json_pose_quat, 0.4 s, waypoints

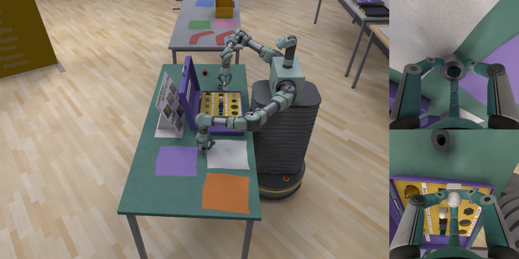R 422 -173 110, 0 0 -100, -91 42 0, 25, tips 0 -21 146, 17 10 146, -18 11 146. L 564 455 27, 0 0 -100, 26 96 0, 46, tips 0 30 146, 27 -16 146, -27 -15 146. Base. Camera 485 1786 1354, 7 -75 -66, -100 -7 -4
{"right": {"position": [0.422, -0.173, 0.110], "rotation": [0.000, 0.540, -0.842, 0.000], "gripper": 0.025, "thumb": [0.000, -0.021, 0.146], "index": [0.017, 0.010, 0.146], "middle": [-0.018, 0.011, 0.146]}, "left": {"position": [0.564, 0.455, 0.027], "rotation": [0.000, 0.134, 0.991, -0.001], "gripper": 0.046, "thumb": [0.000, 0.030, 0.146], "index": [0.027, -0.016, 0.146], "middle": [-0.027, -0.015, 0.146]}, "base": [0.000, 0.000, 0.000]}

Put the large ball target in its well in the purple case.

{"right": {"position": [0.449, -0.140, 0.097], "rotation": [-0.001, 0.499, -0.867, -0.001], "gripper": 0.011, "thumb": [0.000, -0.007, 0.140], "index": [-0.001, 0.000, 0.136], "middle": [0.000, 0.000, 0.135]}, "left": {"gripper": 0.031, "thumb": [0.000, 0.013, 0.140], "index": [0.006, -0.003, 0.135], "middle": [-0.005, -0.003, 0.136]}}
